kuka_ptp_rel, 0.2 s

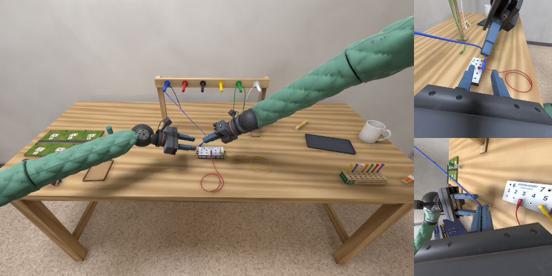R joints 113 12 -143 98 -134 -23 -68, 770 140 131, 0 82 -57, 49 -50 -71, 1. L joints 41 60 -54 112 104 -31 -57, 752 197 116, 39 -83 -39, -92 -33 -22, 38. Torso joints 674. Camera 148 21 645, 77 14 -62, 19 -98 0

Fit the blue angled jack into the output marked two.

R: GRIP(0.0)
L: PTP_REL {A1 0.23, A2 -1.81, A3 -0.19, A4 -1.43, A5 0.94, A6 -1.11, A7 -0.26}
L: GRIP(24.3)
